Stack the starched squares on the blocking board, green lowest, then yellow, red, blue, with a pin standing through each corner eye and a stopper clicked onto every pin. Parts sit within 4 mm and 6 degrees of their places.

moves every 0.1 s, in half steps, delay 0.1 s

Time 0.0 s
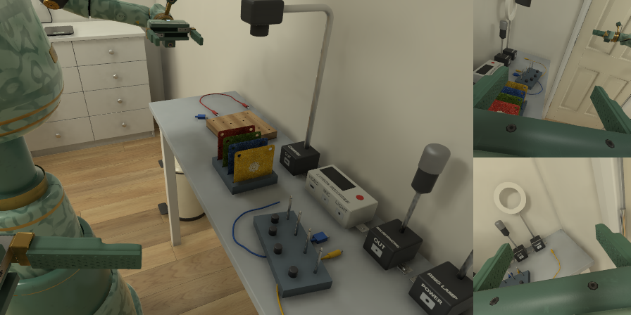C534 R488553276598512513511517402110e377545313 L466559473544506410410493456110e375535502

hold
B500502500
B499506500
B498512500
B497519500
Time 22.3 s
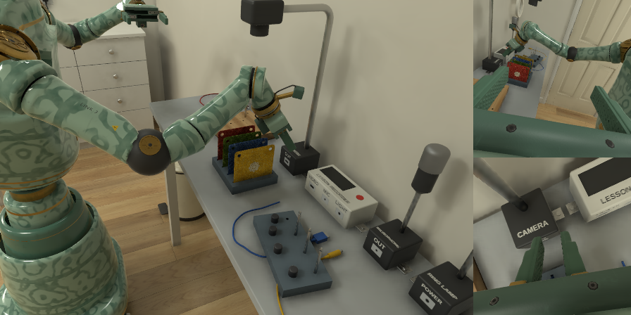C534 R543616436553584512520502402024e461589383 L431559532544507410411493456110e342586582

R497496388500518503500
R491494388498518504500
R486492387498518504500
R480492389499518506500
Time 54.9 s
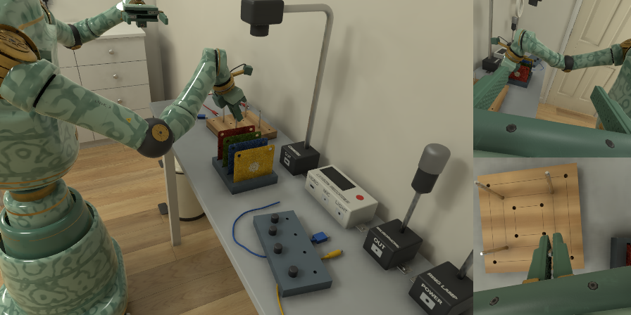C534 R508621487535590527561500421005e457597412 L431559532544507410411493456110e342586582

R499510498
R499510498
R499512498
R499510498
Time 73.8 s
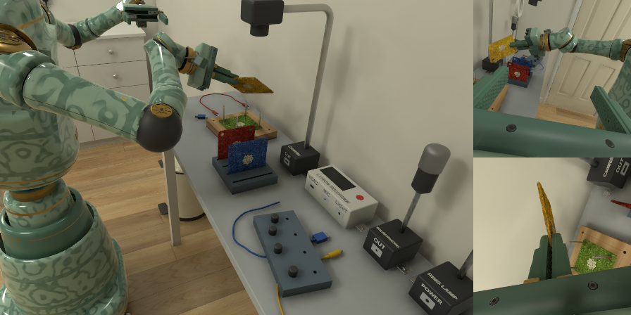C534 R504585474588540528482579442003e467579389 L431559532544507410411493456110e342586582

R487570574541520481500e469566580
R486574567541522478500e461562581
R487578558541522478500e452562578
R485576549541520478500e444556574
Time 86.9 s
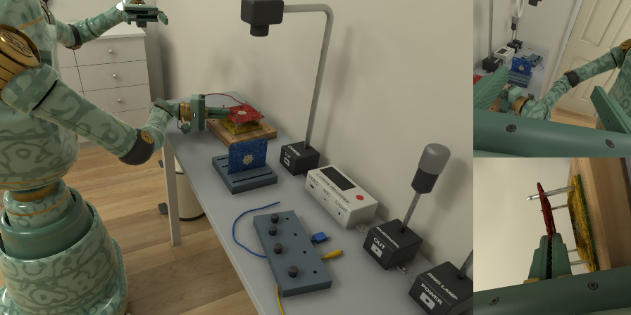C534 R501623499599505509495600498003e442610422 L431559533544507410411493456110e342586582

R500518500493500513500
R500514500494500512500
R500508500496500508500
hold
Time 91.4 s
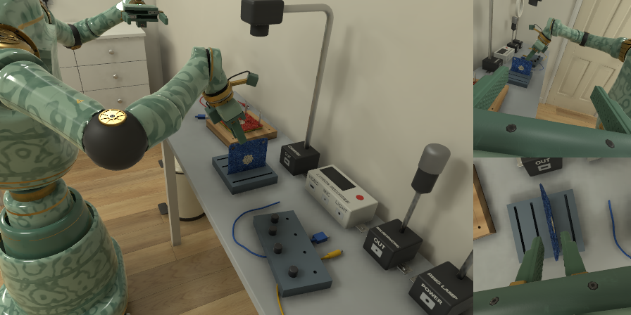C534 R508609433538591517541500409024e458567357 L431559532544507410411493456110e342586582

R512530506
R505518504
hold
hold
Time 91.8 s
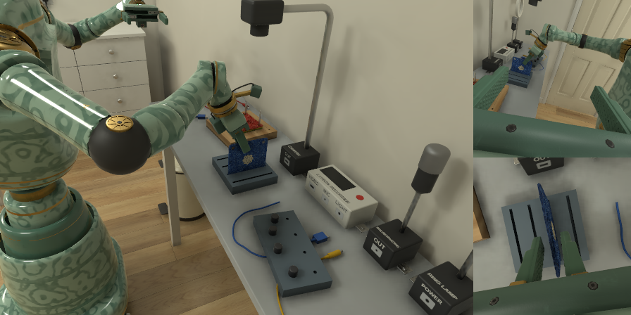C534 R511615434538591517541500409024e459570359 L431559532544507410411493456110e342586582

R500498500502500499476
hold
hold
hold
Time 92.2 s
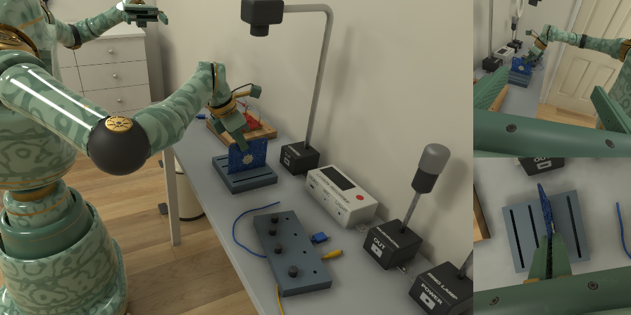C534 R511615434539590518541500409003e458570359 L431559532544507410411493456110e342586582

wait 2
R499478498
R500460500500502500500
R499456506502504499500
R499464516506506498500
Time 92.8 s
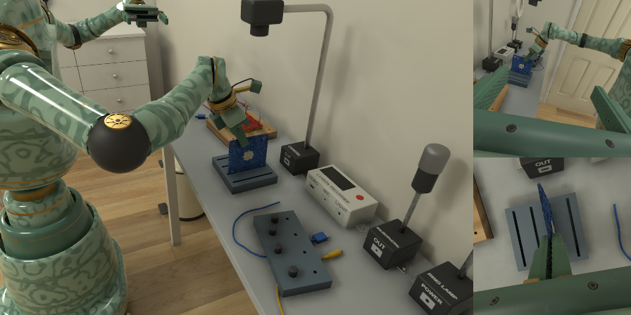C534 R511611434539590518541500409003e459568359 L431559532544507410410493456110e342586582

R501472534518512494500
R503476553529520488500
R503476566536526485500
R505476575541530484500
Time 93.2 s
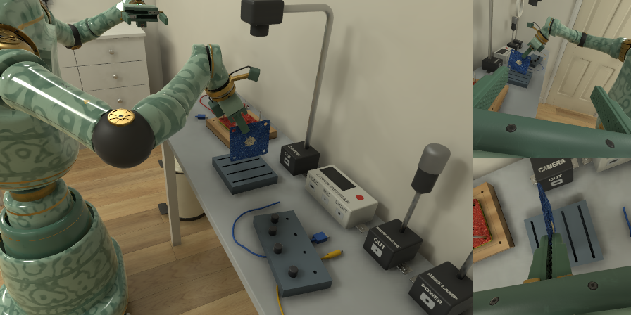C534 R511604441545586525532510406003e460568361 L431559532544507410411493456110e342586582

R507474578542532482500
R507474581544534481500
R505478582545534483500
R501482580545532483500
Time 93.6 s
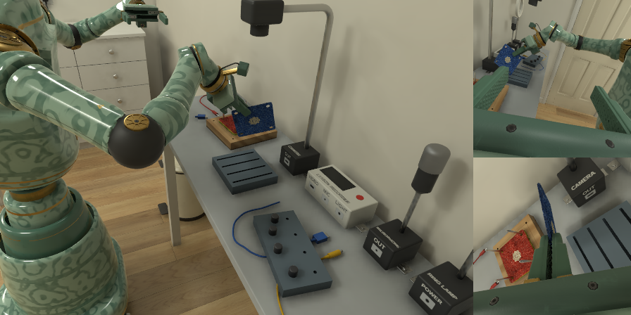C534 R513599458563569536512537408003e463574369 L431559532544507410411493456110e342586582

R496488576546532482500
R491496573548534483500
R484504568546534484500
R480510566548532483500
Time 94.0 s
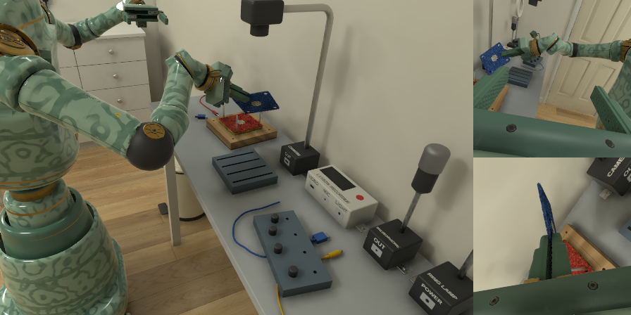C534 R512597475579548538496566425003e463586384 L431559532544507410411493456110e342586582

R477518561548532483500
R473526557546532482500
R469532552546532482500
R469538545546530484500e446552577
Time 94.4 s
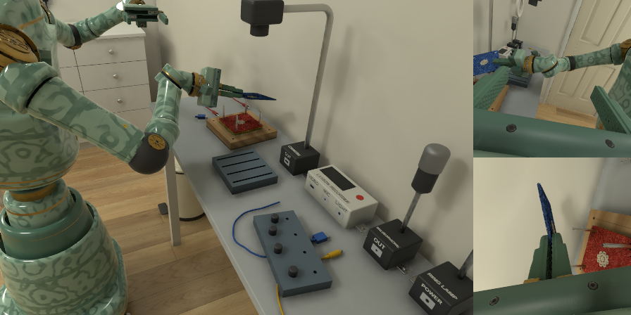C534 R508600489592525530491589455003e455601402 L431559532544507410411493456110e342586582

R470542536543528484500e446542567
R474544525541524484500e445534560
R479540516533518487500
R485532509523514490500
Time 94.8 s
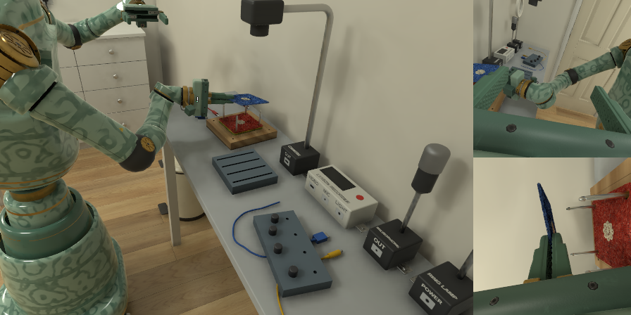C534 R502609497599506515496599489003e443611417 L431559532544507410411493456110e342586582

R492516503514508495500
hold
R499500498
hold
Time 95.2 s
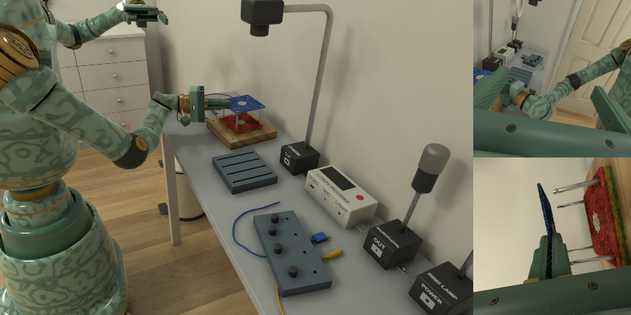C534 R500614499600500509500600500003e438613422 L431559532544507410411493456110e342586582

R500500500
R500504500
R499508498
R499510498
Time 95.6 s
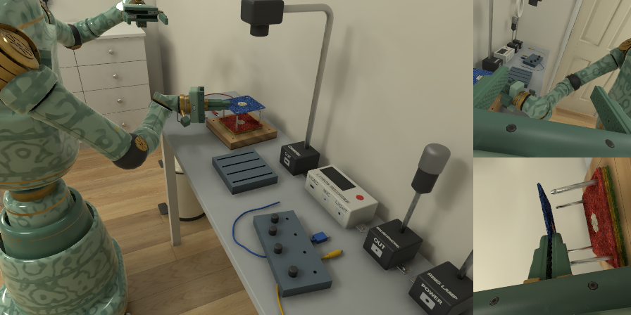C534 R500615499600500509500600500003e438613422 L431559532544507410411493456110e342586582

R499510498
R499510498
R499510498
R499510498
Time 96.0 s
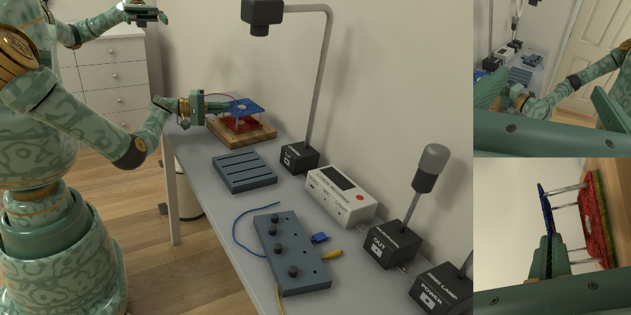C534 R500617499600500509500600500003e437614422 L431559532544507410411493456110e342586582

R498510501
R498510501
R499508498
R499504498
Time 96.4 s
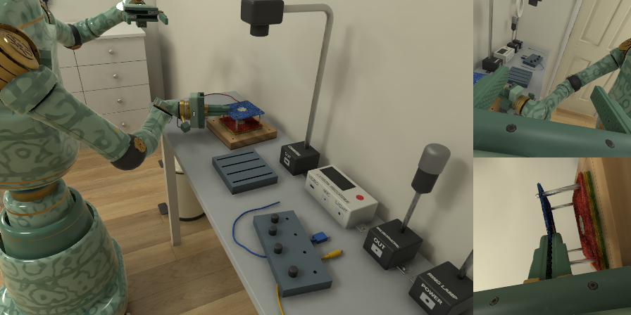C534 R500619499600500509500600500003e437614422 L431559532544507410411493456110e342586582

hold
hold
R500504500496498505500
R500512500495498509500
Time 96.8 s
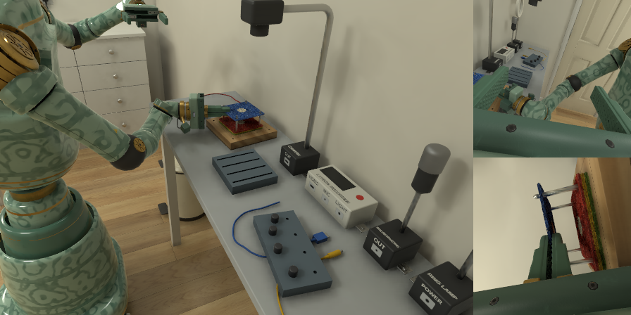C534 R500620499600501509499600500003e437614422 L431559532544507410411493456110e342586582

R500516500493500513500
R500518500491500515500
R499516498493500513500
R499514498493500511500
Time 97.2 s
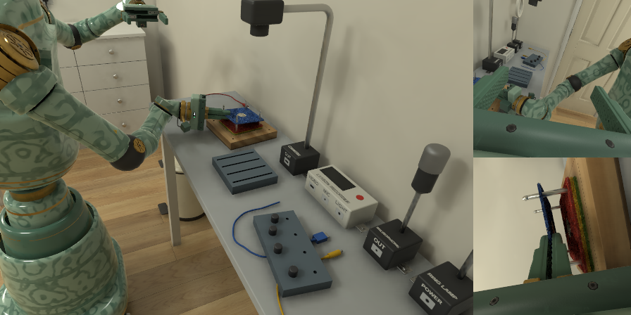C534 R500624499599511509490599494003e437615422 L431559533544507410411493456110e342586582

hold
hold
hold
R500500500501500502510
R500500500500500500506
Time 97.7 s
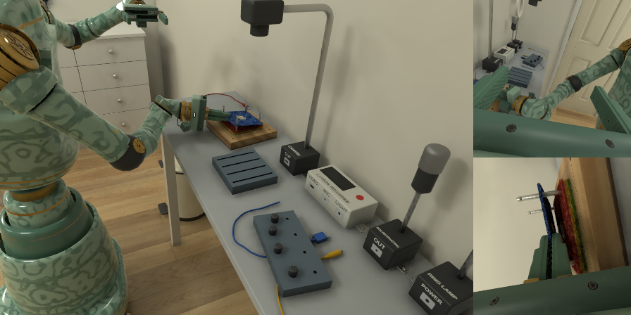C534 R500625499599515509486599491003e436615422 L431559532544507410411493456110e342586582

hold
hold
R493498498
R480498498
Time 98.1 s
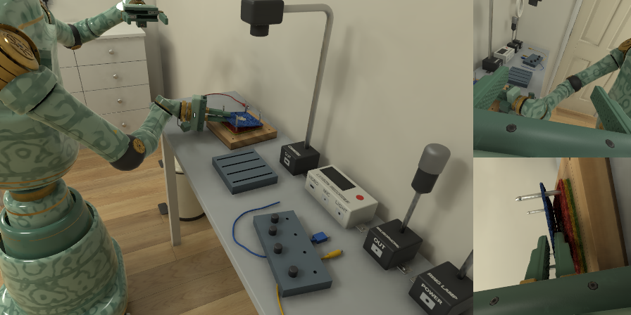C534 R500625499599515509486599491009e436615422 L431559532544507410411493456110e342586582

R472498497
R469498496e490508497
R468490495e490508497
R464478495e488510497
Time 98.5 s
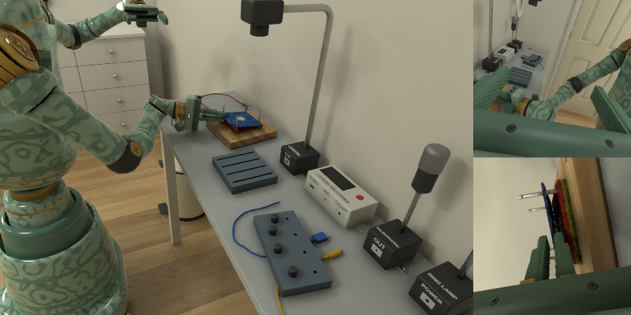C534 R495625498598515509486599491009e434616421 L431559532544507410410493456110e342586582

R469474489498500504525
R483478478492498509500
R501484456482496516500
R516490429474494525500
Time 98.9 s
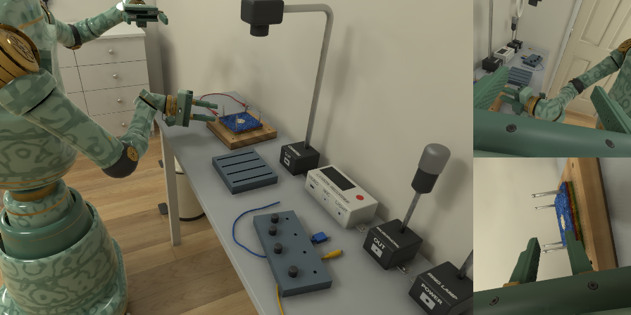C534 R489620496598518510483598489034e432618418 L431559533544507410410493456110e342586582

R524494410471492528500e522500427
R529496401470490526500e524494420
R531498397468490525500e521490420
R531500397470490523500e519486420
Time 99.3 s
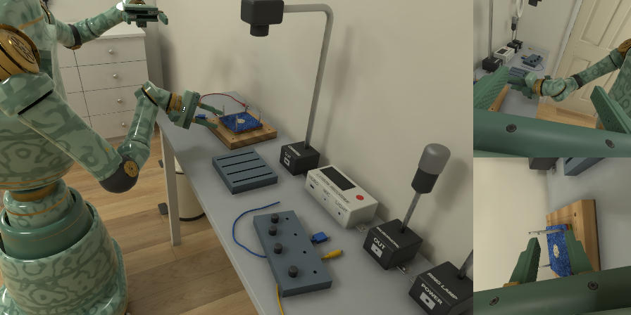C534 R493619478592539510466588467034e436619403 L431559532544507410411493456110e342586582

R531500397472490522500e519480420
R530498395473490521500e517474418
R530498395475490520500
R530498395475488520500
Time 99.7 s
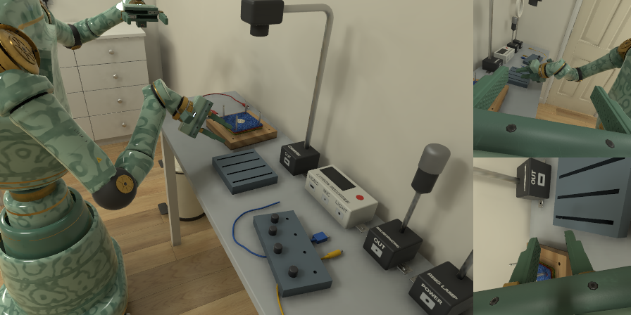C534 R500619455583555507457572446034e440614385 L431559532544507410411493456110e342586582

R529498394474488518500
R527498395475488517500
R529498397476488518500
R527498398476488518500
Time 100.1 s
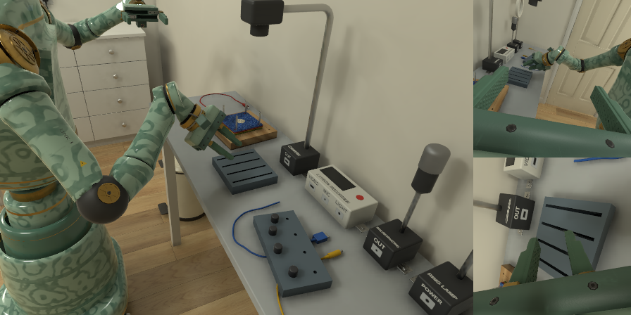C534 R506619432574567503454554429034e442604365 L431559532544507410411493456110e342586582

R527496395478488517500
R527496395478488517500
R526498396478486517500
R526500396479486519500
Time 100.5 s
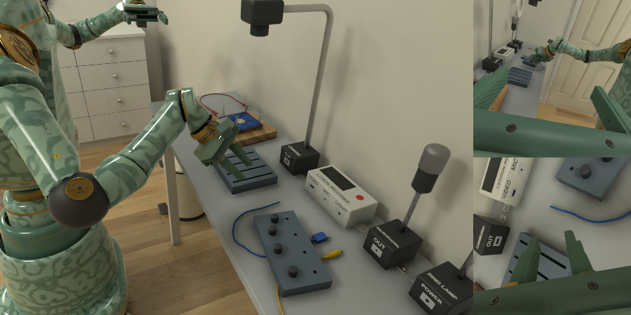C534 R512618409565576497456534417034e441590349 L431559532544507410411493456110e342586582

R524500395481486518500
R524502395481484518500
R526504396481484518500
R525510402484482518500
